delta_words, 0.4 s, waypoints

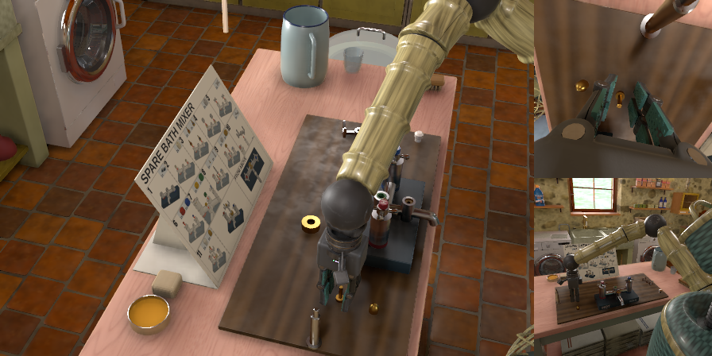R 133 1017 840, 0 100 0, -92 0 40, 31. Base. Camera 1925, 0 65 76, 100 0 0

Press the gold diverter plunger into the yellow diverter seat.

R right 0 tipnear 1 close 31 B500500501
